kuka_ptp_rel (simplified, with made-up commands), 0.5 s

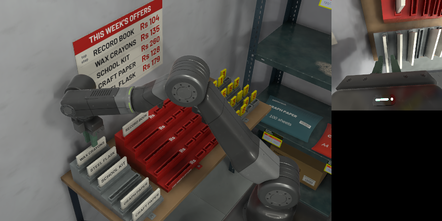R joints -26 48 57 0 76 -62, 645 219 176, 0 -1 -100, -100 2 0, 22. Torso joints 433. Base. Camera -133 760 1129, 48 -58 -67, -77 -64 0

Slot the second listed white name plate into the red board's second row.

PTP_REL {A1 -0.37, A2 0.56, A3 -0.22, A4 0.00, A5 -0.34, A6 0.37}
